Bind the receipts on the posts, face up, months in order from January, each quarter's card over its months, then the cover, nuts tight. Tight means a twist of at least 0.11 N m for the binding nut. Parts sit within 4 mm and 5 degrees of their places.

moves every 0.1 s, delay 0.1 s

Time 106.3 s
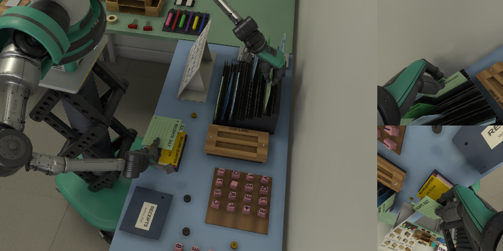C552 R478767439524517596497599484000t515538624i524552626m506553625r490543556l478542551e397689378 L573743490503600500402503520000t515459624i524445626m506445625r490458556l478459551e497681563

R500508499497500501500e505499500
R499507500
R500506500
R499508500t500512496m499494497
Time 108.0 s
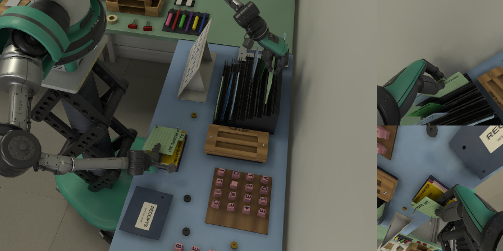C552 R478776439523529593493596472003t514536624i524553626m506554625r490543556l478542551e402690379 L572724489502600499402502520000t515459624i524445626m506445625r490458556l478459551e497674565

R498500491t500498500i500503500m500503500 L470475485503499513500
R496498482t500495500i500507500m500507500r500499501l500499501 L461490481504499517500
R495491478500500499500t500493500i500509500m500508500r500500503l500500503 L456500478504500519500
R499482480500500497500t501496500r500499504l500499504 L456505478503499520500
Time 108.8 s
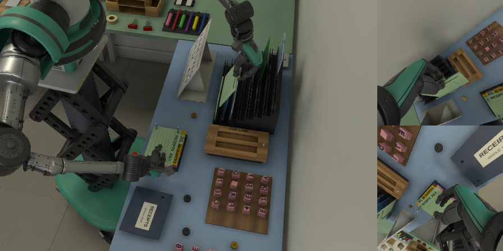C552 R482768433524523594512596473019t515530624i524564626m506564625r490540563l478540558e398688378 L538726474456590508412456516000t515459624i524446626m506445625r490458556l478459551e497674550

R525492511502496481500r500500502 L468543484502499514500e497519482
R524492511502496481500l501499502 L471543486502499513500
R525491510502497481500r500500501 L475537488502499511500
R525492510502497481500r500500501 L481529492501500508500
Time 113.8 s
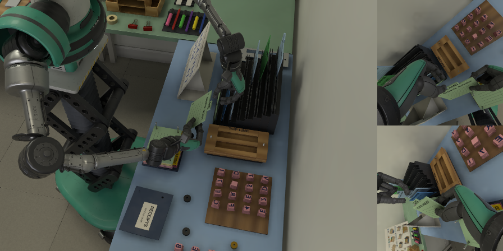C552 R507761454520507598567572481000t515539624i524553625m506554625r490542556l478541551e409701384 L529743471453588508413452515015t515468625i524438626m507438626r490460565l478461559e497681552

R476499487502502518500 L498507516496500482500t500498500i500501500m499501500
R477498487502502518500e494475491 L498508516496501482500i500502500m499502500
R477497488501501518500 L498509516497501482500
R478496488501501517500 L499511516497501483500
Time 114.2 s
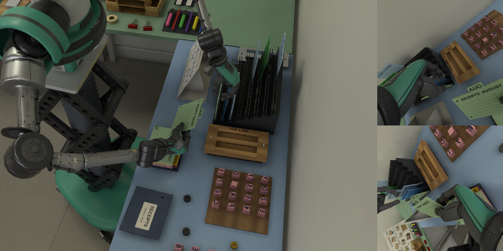C552 R497760449522510597546587481000t515538624i524553625m506554625r490542556l478541551e406691380 L529746478478597504404477518012t515467625i524440626m506439626r490460566l478461559e497681565

R478498488502501517500 L499514517497500483500
R478500487502502517500 L498517516497500482500
R478502487501502518500 L498518515497501483500e495508517
R477507488501501518500 L498516513497501486500e496507512
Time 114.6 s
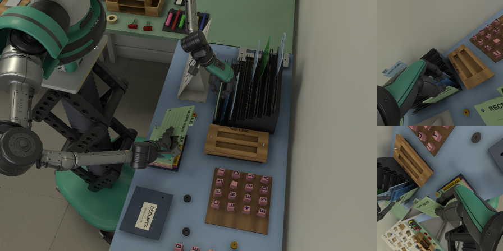C552 R487760444523513597523596482000t515538624i524553625m506554625r490542556l478541551e402686378 L530753484503600500402503519011t515466625i524440626m506440626r490460566l478461559e495684573

R477512489502501517500 L499513510497501489500
R481516490502501514500 L499509506498500493500
R486514493501501510500
R492509496501500506500 L500501501
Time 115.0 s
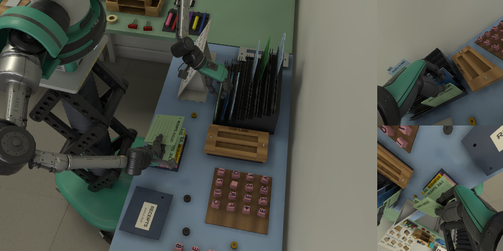C552 R479765440522515596500599484000t515538624i524553625m506554625r490542556l478541551e400686378 L530757487517599496403517519011t515466625i524440626m506440626r490460566l478461559e494686576

R496504498
hold
hold
hold
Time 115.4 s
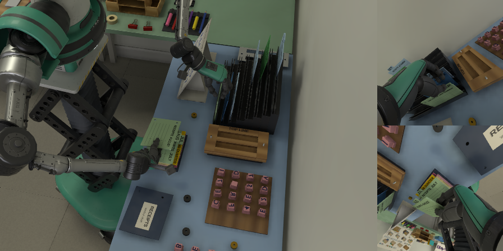C552 R477767439521515597497599485000t515538624i524552625m506554625r490542556l478541551e400686378 L530757488517599496403517519011t515466625i524440626m506440626r490460566l478461559e494686576

R501503499501501502500 L499505500500500497500
R501507499503501504500 L498510500499500494500
R501508500 L498513500
R501506500 L498511500t500496500i500503500m500503500
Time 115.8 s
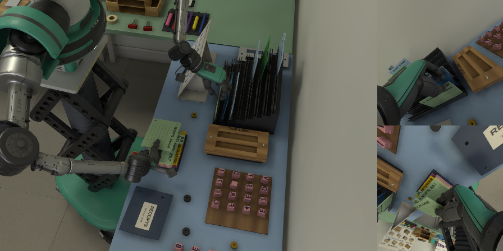C552 R478769439521513597493599488000t515538624i524552625m506554625r490542556l478541551e402688378 L530761488522598495404522519011t515466625i524440626m506440626r490460566l478461559e493689576

R500506500 L498510500t500494500i500505500m500506500
R499507500 L497508500t500494500i500506500
R500509501499500500500 L497506501t500494500i500506500m500506500
R500509501498500501500 L498505501t500496499i500502499m500502499
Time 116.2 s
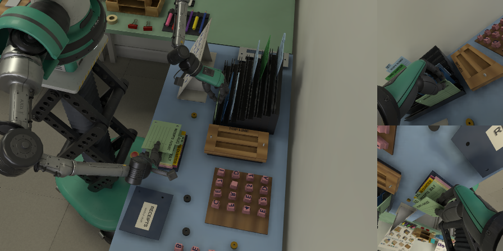C552 R478772439521514597493599487000t515538624i524552625m506554625r490542556l478541551e403689379 L529764488522597495404522519001t515461625i524445626m506445626r490460566l478461559e493691575

L499503501t500492497i499503498m500503498r500500499l501500499
Lt501487494i498505497m500505496r500500497l501500497
R500500500 Lt501486494i498507497m500507496
Lr500500497l501500497
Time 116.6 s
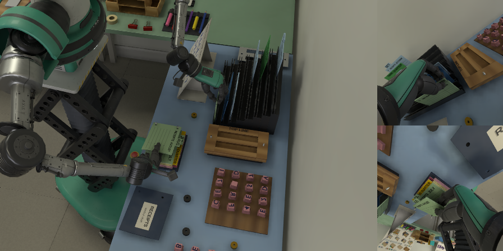C552 R478774439521515597492599486000t515538624i524552625m506554625r490542556l478541551e404690379 L528765488522598495404522519000t515460624i524445625m506445625r490460563l479461557e493691575

L500499500t501487496r500500497
R500501501498500500500 L501494500501500503500r500500497l501499498
R501502501495500500500t502509497i498495498m500496498r500501500 L501487500502500506500t502487496m499506497r500500497l500500498
R501502501494500500500t501503499i499498499m500499499 L502476500502500511500e504481502
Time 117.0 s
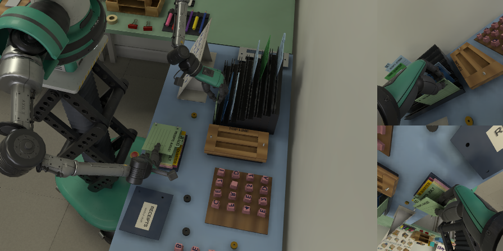C552 R478775439521518596492598483000t515538624i524553625m506554625r490542556l478541551e404689379 L528763488518598497404518519000t515460624i524445625m507445625r491460560l479460554e493690575

R500501501495500500500t500499500i500501500m500501500r500499500 L502467499503500513500r500499497l500500498e505475502
R500500501t500499500r500499500 L501456498502500511500e504473502
R500500499t500498500i500502500m500502500 L499452497502500508500
R498500491t500498500i500502500m500503500 L498462489502500509500i499506498r499499499l500499499
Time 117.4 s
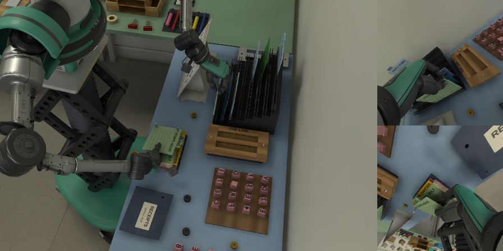C552 R478775439521523595492597479004t515536624i524554625m506555625r490542556l478541551e404689379 L528747487503600499402503519000t515460624i524445625m506445625r491459557l479460552e495680577

R496499483t500495500i500507500m500506500r500500501l500500501 L498478479503499514500
R496490478500500499500t500494500i500508500m500507500r500498503l501498503 L498493472503499517500
R500482479500499496500r500499506l501498505 L498501471503500518500r500498499l500499499
R509482490500498490500m500503500l500499503 L497505472503500518500
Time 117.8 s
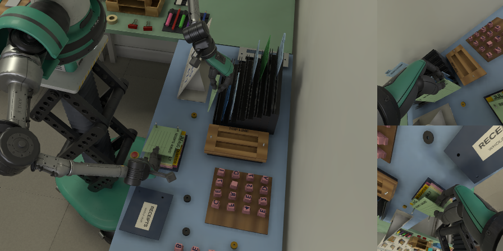C552 R477772431521522595494597478017t515530624i524563625m506563625r490540560l479539554e400686378 L526742478481598503404480518000t515460625i524446625m506445625r490458556l478459551e497678565

R518486504501497485500r500500503l500500502 L497504473504499517500
R523490511501497482500r500500502l500500502 L497505473503499517500
R525492511501498481500r500500502 L497506472503499517500e497503456
R525493510501498481500r500500502 L497506472503499517500
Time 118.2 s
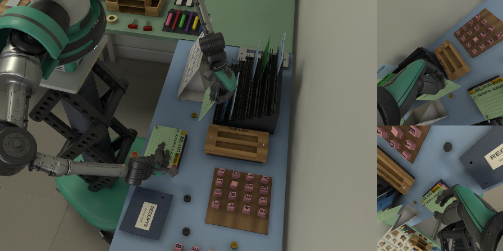C552 R485767434522517596518596479019t515530624i524563625m506564625r490540563l478539557e401687378 L524744466456590507412456516000t515460625i524446625m506445625r490457556l478459551e497681548

R525492511501497481500r500500502l501500502 L497505473503499516500
R524492511501497481500r500500502 L497504478502499514500
R524492511501498481500l500500502e509511504 L498503483502499510500
R524492510501498480500l500500501e509513505 L499502491501500506500
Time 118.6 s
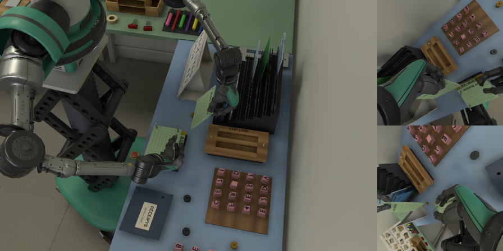C552 R496763438521510597544588482019t515530624i524563625m506564625r490540566l479539559e405692380 L522745457439578510423438513000t515460625i524446625m506445625r490457556l478459551e492683531

R525492511501498480500
R525492511501498481500 L501500500
R524492511501498482500
R520493509501498484500
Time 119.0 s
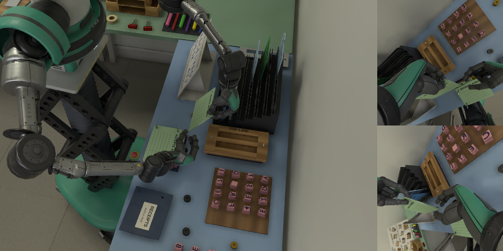C552 R506760443518503598567572485019t515530624i524563625m506564625r490540566l479539560e408700383 L522746456437577510424436513000t515460625i524446625m506445625r490457556l478459551e491683528

R515495506501499488500
R509497503500500493500
R504498502500500496500e499508504
Re498506502
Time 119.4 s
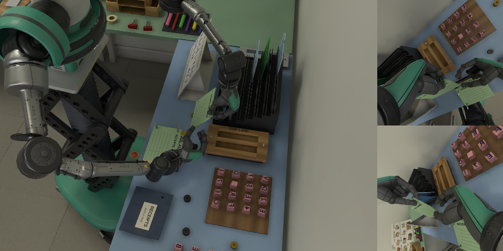C552 R511758444517501599576564487019t515530624i524563625m506564625r490540566l479539560e410705386 L522746456437577510424437513000t515460625i524446625m506445625r490457556l478459551e491683528

R500500501500500500500
hold
hold
hold
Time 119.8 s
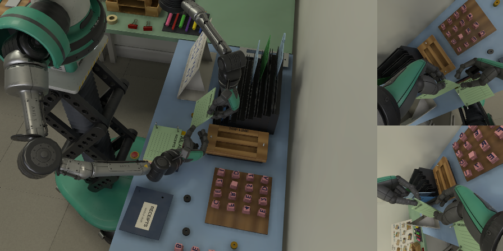C552 R511758445517501599576564487019t515530624i524563625m506564625r490540566l479539560e409705386 L522746456437577510424437513000t515460625i524446625m506445625r490457556l478459551e491683529

hold
R502499506497501499500
R505498512494501499500
R506498519494501499500
R505500522t500502500i499497500m500498500
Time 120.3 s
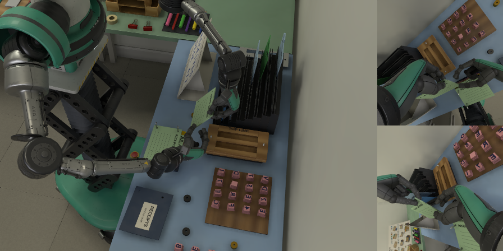C552 R512758447518505598576562483019t515530624i524563625m506564625r490540566l479539560e411704386 L522746456437577510424437513000t515460625i524446625m506445625r490457556l478459551e491683529

R503501521t500504500i499495500m500495500
R502500517i500495500
R501499509t500504500i500494500m500495500
R500500503t500503500i500494500m500495500 Li499505498
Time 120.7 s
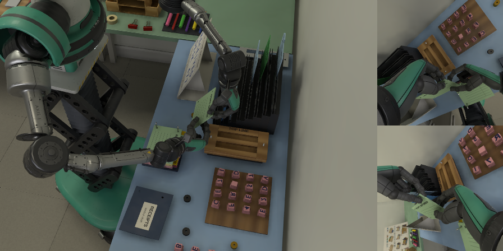C552 R514758455518507598577562481011t515533624i524558626m506559625r490540566l479539560e414705387 L522746456437577510424437513000t515460625i524446625m506445625r490457556l478459551e491683529

Rt500503500i500494500m500495500
Rt500504500i500495499m500495500 Lt503486495
Rm500495500
Rt500502499m500499499
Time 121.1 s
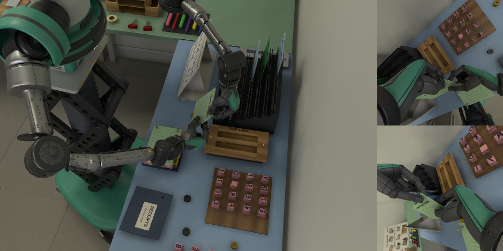C552 R514759456518507598577562481002t515536624i524553626m506553625r490540566l479539560e414705387 L522746456437577510424437513000t515460625i524446625m506445625r490457556l478459551e491683529

Rt500507497i499496498m500498498r500500498l500500499
Rt501512496i498494498m499497497r500500497l501500497
Rt501512496i498493498m499496498 Lt502489496i499504499m500504498
Rr500500497l501501497 Lt501496499i500501500m500501500
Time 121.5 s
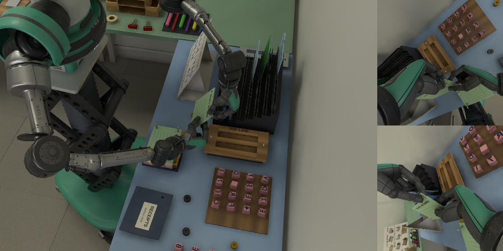C552 R514759455518507598576562481000t515538624i524552625m506553624r490540564l479539558e414705387 L522746456437577510424437513000t516460625i524446625m506445625r490457556l478459551e491683529

Rm500495498r500500497 Lt500501500i500499500m500499500
Rl500500498 Lt500501500m500499500
Rr500500497l500500498 Lt500502500i500498500m500498500
Lt500502500i500497500m500497500
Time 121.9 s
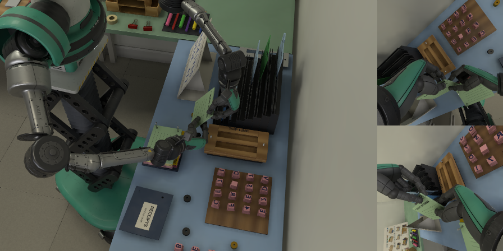C552 R514759455519507598576562481000t515538624i524552626m506552625r490540561l479540555e414705387 L522746456437577510424437513003t515462625i524445625m506444625r490457556l478459551e491683529

Ri498493497r500501497l500501498 Lt500506500i500494500m500494500r500501501l500501501
Lm500496500r500501502l501502503
Lr500502506l501502505
Rr499501498l500501499 Lr500501504
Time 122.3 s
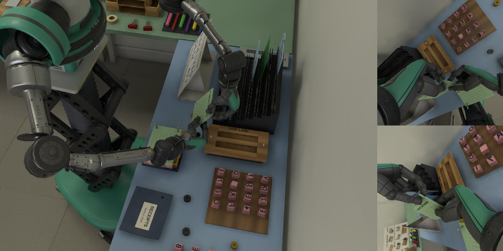C552 R513759455518507598576562481000t515537624i524551625m506552625r491541558l479540552e414705387 L522746456437577510424437513014t515468625i524439625m506439625r490458558l479460553e491683529

L501498500
L507491499r500500502l500500502
R499500500 L515483500
R493504498500500503500 L522481512500500496500r500500502l500500502
